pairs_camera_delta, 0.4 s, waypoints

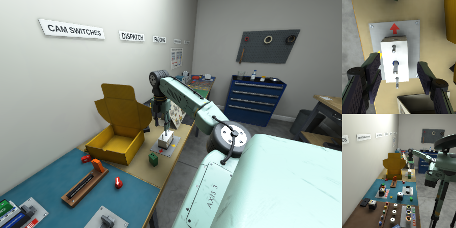R -50 59 628, 0 86 50, -88 -24 41, 53. Base. Camera 525, 0 -87 -50

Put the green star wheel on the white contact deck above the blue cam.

position x=-77 y=+52 z=-75 rotation rx=-0.2 ry=+14.4 rz=+8.4 | base forward=+0 left=+0 turn_left=+0.0
